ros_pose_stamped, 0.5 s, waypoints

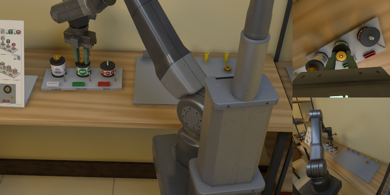R 568 338 77, 1 0 -100, -51 -86 0, 29. Base. Camera -807 298 975, 77 -12 -62, -14 -99 1
pose: {position: {x: 0.5679, y: 0.3376, z: 0.0771}, orientation: {x: -0.965, y: 0.264, z: -0.003, w: 0.001}}
gripper: {position: 0.0290}
base: {forward: 0.0000, left: 0.0000, turn_left: 0.000}

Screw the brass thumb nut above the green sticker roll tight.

pose: {position: {x: 0.5686, y: 0.3349, z: 0.0770}, orientation: {x: -0.639, y: 0.770, z: -0.001, w: 0.002}}
gripper: {position: 0.0000}
base: {forward: 0.0000, left: -0.0002, turn_left: 0.000}
